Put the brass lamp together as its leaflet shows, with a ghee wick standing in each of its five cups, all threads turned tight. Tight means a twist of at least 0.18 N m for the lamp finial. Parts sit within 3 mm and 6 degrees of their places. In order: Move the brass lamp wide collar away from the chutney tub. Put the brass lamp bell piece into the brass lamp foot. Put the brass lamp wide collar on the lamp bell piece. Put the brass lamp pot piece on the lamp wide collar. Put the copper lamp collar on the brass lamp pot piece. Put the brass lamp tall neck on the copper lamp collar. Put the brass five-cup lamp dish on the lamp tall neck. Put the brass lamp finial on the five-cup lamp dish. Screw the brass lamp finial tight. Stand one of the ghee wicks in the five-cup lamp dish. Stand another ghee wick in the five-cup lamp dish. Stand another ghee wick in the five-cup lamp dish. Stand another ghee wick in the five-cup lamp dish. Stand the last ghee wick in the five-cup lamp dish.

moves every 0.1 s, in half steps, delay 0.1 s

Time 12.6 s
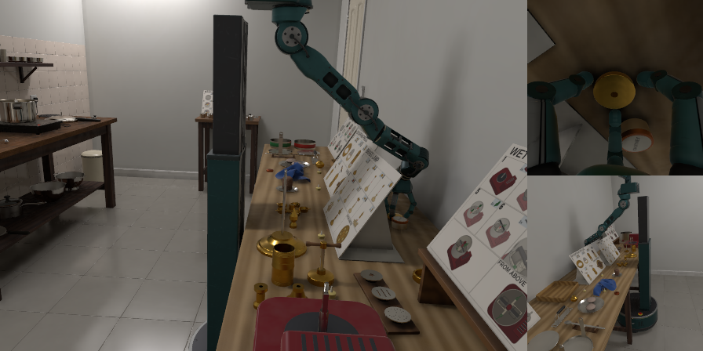C515 R632630601500600499549499413064t500460653i535520653m465520653e588533588

Rt500504500i497498500m503498500
Rt500510500i492495500m508495500
Rt500502500i498499500m502499500
Rt500509498i488493497m512493497
Rt500518493i478487490m523487490
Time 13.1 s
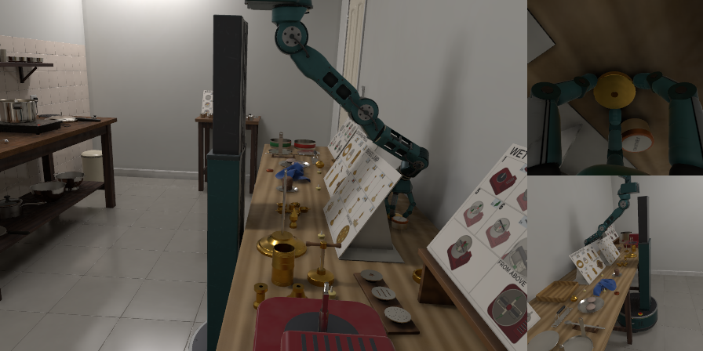C515 R632630601500600499549499413054t500465653i530517653m469518653e588533588

Rt500528488i468481482m533481482
Rm532481482
Ri471483484
hold
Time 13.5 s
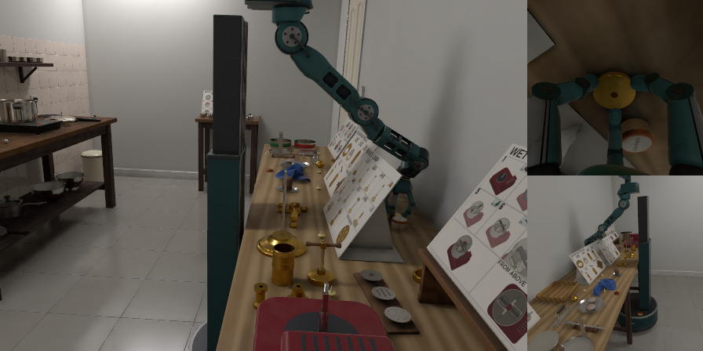C515 R632631601500600499549499413047t500467652i527515651m471517652e588533588

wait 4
R502496499
hold
hold
hold
R500494500e502494499
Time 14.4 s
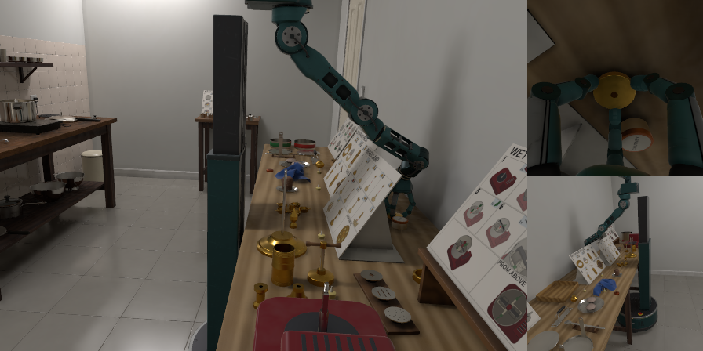C515 R632630601500600499549499413047t500467652i527515651m471517652e587534587

R500480500e502480499
R500464500e500466500
R498458501e496464500
R498464501e496470500
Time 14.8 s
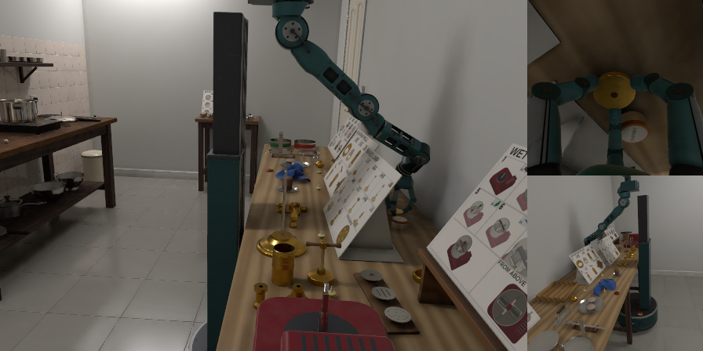C515 R632624601500600499549499413047t500467652i527515651m471517652e587528587

R498480501e504480500
R500494500e504490500
Re502500499
Rm531480482e502502499
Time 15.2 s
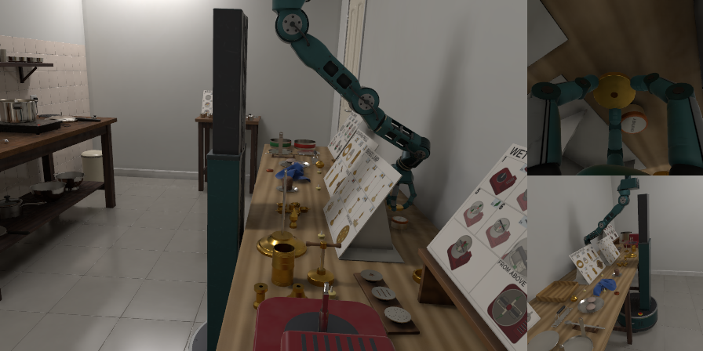C515 R632622601500600499549499413047t500467652i527515651m471517652e587525588

Rm531480482
Rm531480482e500500500
R500488500m531480482
R500474500m531480482
R498466501m531480482
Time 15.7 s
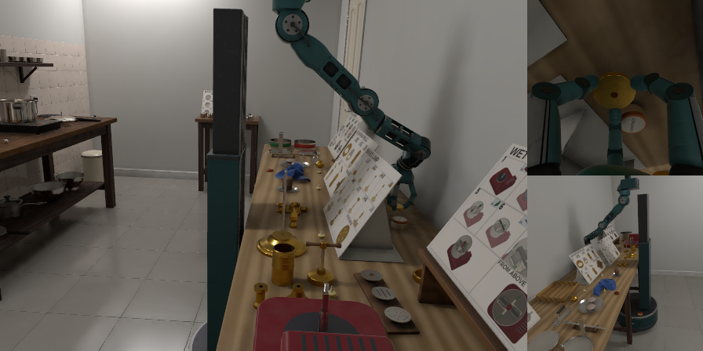C515 R632620601500600499549499413047t500467652i527515651m471517652e583529588

R498462501m531480482
R499462498m531480482
R499464498500498500500m531480482
R502472490497494495500m531480482
